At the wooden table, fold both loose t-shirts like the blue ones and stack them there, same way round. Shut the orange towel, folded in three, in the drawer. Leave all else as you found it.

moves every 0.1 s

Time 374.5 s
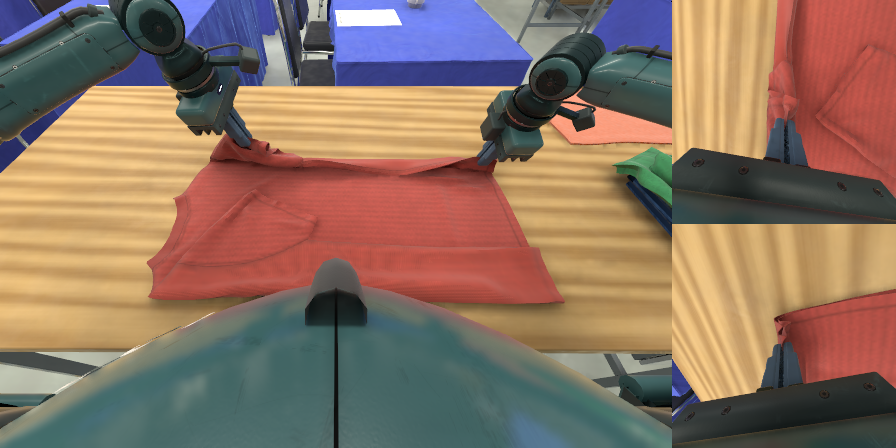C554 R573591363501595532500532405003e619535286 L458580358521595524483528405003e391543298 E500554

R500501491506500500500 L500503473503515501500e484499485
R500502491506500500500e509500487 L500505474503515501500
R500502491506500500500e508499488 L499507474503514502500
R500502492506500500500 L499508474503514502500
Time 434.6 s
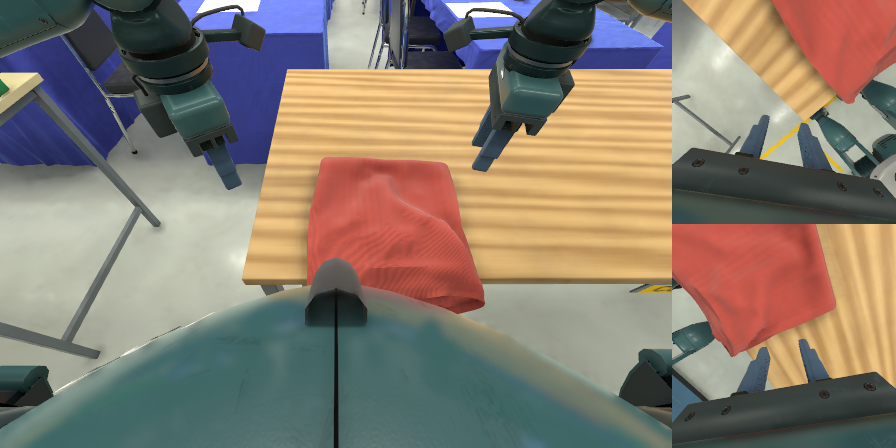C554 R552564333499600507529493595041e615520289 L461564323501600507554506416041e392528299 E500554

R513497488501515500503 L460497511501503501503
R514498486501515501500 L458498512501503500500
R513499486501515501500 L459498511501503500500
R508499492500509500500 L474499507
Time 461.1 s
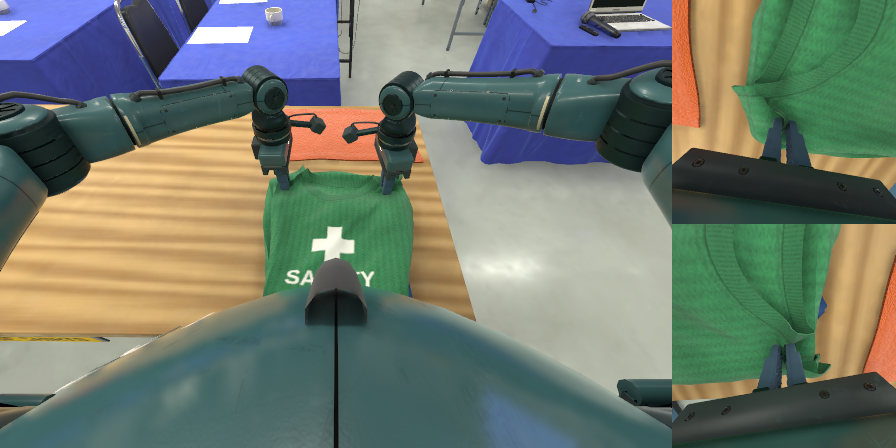C554 R526612361500600500489500599008e582539314 L470613362500600500500500400004e415547312 E500554

R501502498
L500500499
hold
hold
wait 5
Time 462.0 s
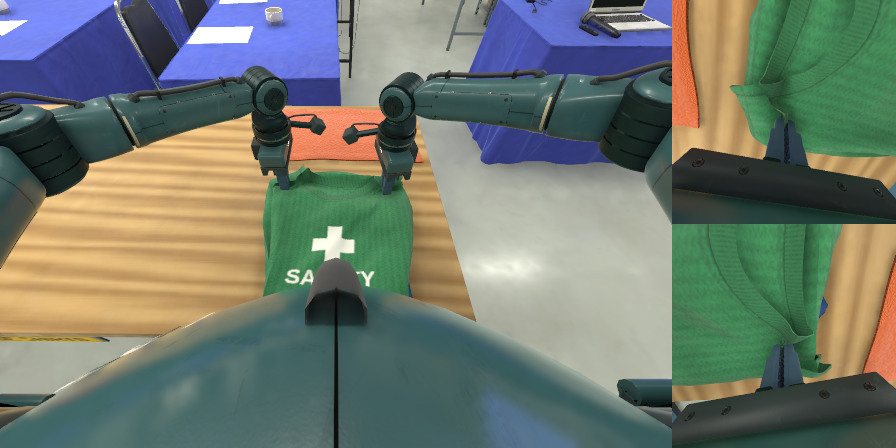C554 R526612361500600501489499599004e582538313 L471613362500600500499500400003e415547312 E500554

R501492497499500500500e503493499 L500491498
R501482495e505487499 L500482496e496489500
R500476495e505486498 L499477495e495485500
R500476495e505487498 L500478494500499501500
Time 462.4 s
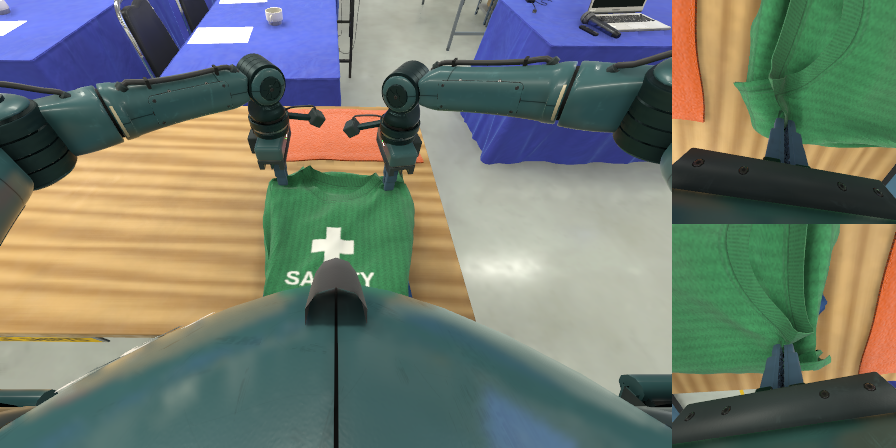C554 R526606359500600500489500599004e584534313 L470607360500600500499500400003e413543312 E500554

R500477496 L500479495
R501477496 L500478495500500500500
R500477496499499500500 L500478495
R500478496 L500480495
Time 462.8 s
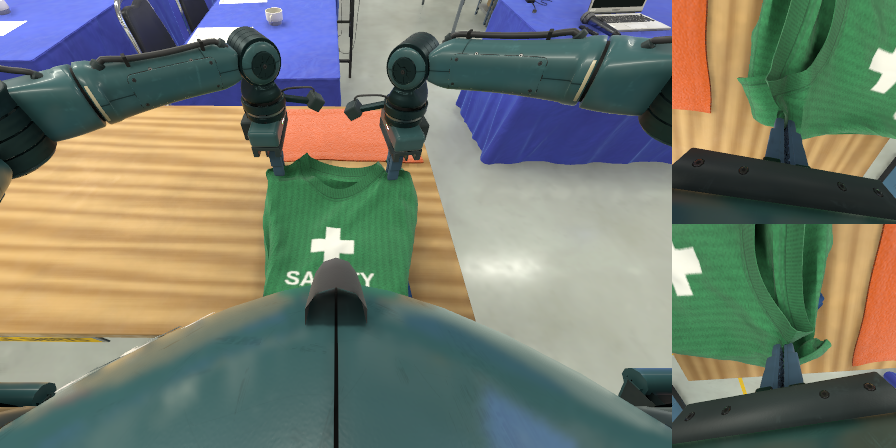C554 R527596357500600499488501599004e586530312 L470597358500600500500500400003e411539311 E500554

R500487498 L500488497
R500496499 L500496499
hold
hold
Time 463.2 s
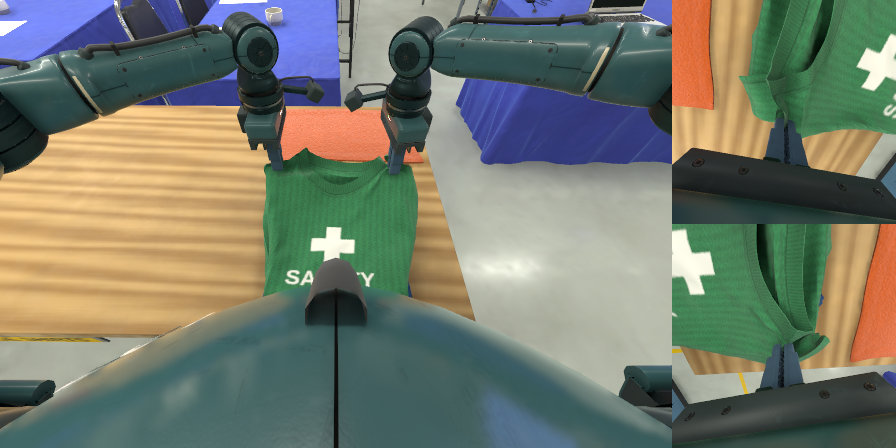C554 R527593356500600499488501599004e586528312 L470594357500600500500500400003e411538311 E500554

hold
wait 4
R500486493502500500500 L500486493502500500500
R500473486504501500500 L500473485504500501500
R500466484505501500500e514479490 L499467482505500501500
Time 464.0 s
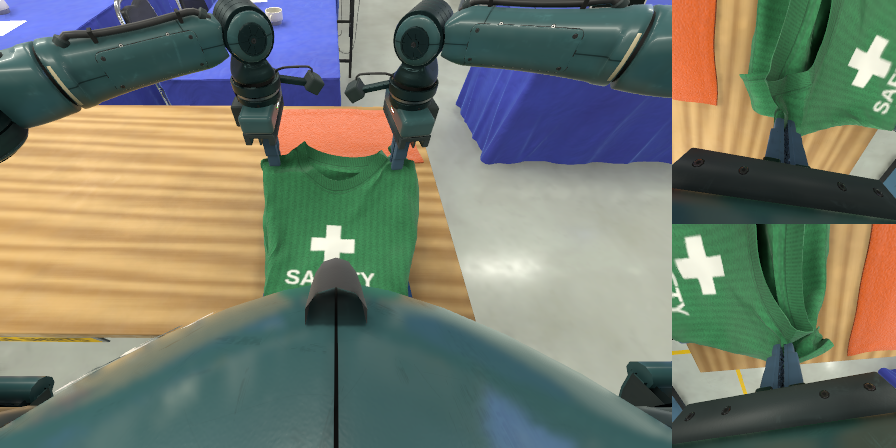C554 R526585353500600503488497599004e589525310 L471587353499600504500504400003e408535310 E500554

R500467485505501500500e512479490 L499468483504500500500
R500468486504501500500e509481491 L499468485503500500500
R500467487504501500500 L500467486504500500500
R500466488504501500500 L500466487504500500500
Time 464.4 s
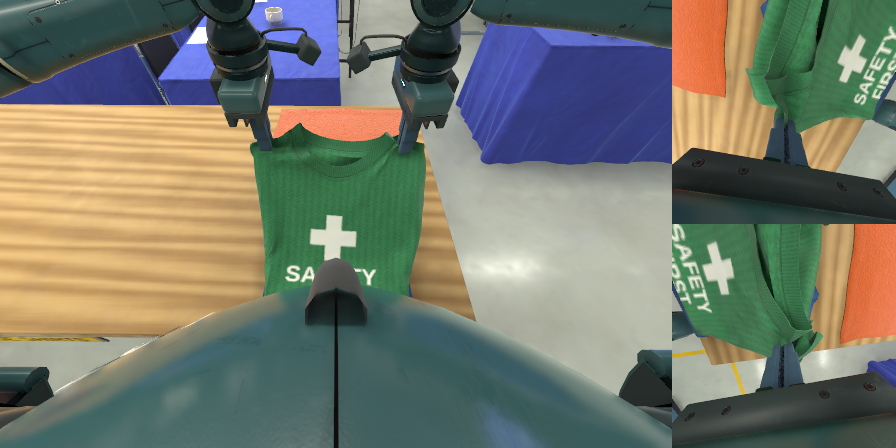C554 R526570346500599510490490599004e593516306 L471572347500599511500511401003e404528307 E500554

R500466489505501500500 L500467488504500500500
R500466491505501500500 L499467490504500500500e497481495
R500466492504501500500 L499466491504501501500e498480495
R500465493505502500500 L500466493505501501500e499483496
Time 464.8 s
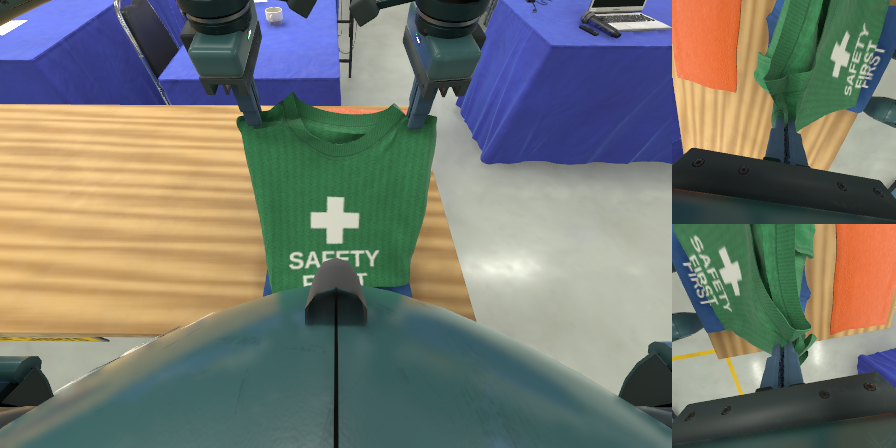C554 R526555342500599517492483598004e595510302 L470556343500599517499517401003e403520305 E500554

R500465495507502500500 L501466494507501500500e499482495
R500465496508502500500 L500465495508501500500
R500465495509502500500 L500464495508500500500e499478492
R500464496509502501500 L500465495509500501500e499473489
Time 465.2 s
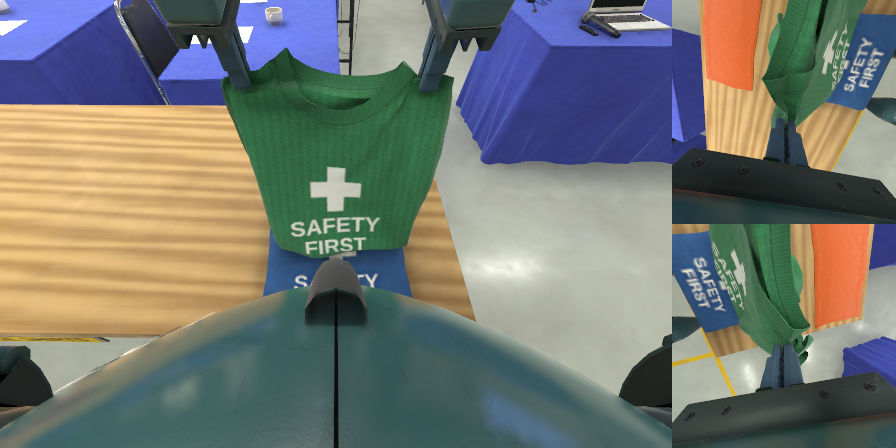C554 R527541340500596528494472596004e596502298 L471543341500596527499527404003e402512302 E500554

R500463496509502501500 L500464495509501501500e499475489
R500463497508502501500 L500464496508501500500e500477489
R500464498508502500500 L500464497508501500500e500474486
R500463498509502500500 L500464498509501500500e501476486
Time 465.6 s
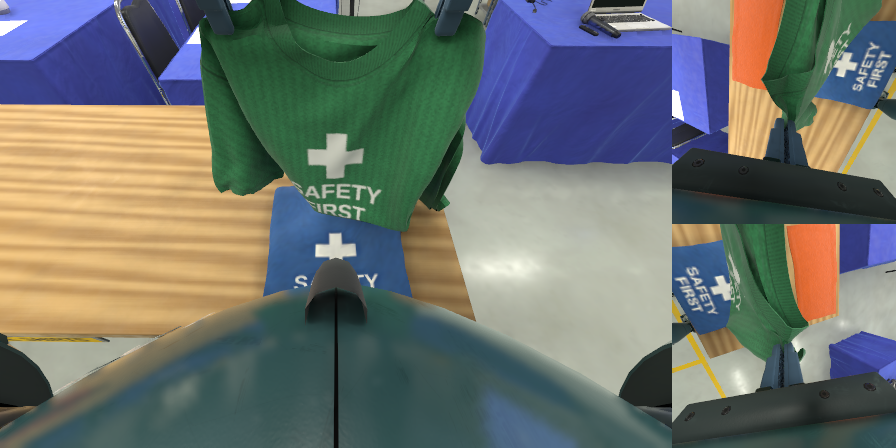C554 R527523338500591541498459591004e596495294 L471525339500591541497541409003e402501297 E500554

R500463498510502500500 L500463498509501500500
R500463499509502501500e497484488 L500463498509501501500
R500464501509502501500e497484488 L500464500509501501500e504480488
R501464503509503502500e497487491 L501465502510501501500e503478485
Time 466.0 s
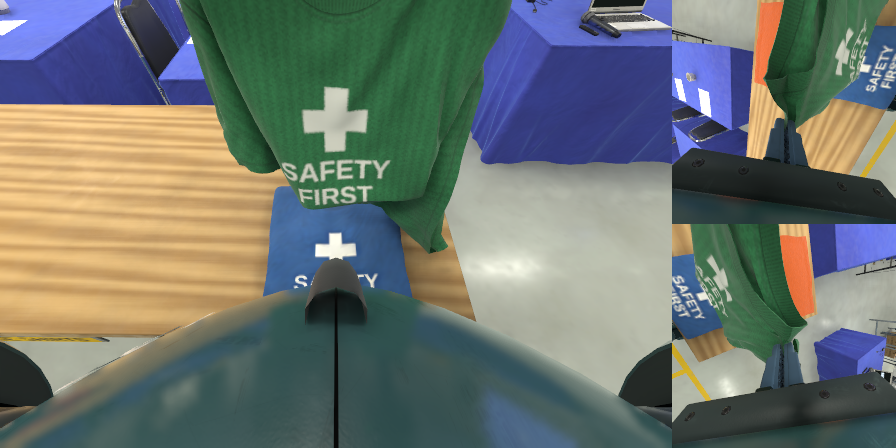C554 R527509338500586552501448586004e595488289 L471511339500586551496551414003e403493292 E500554

R501464505510503502500e496488492 L501464505510502501500e504481487
R500464508510502502500e495489492 L501464508510502501500
R500465510510502502500 L501464511510501501500
R501465512510503502500 L501464513510501501500
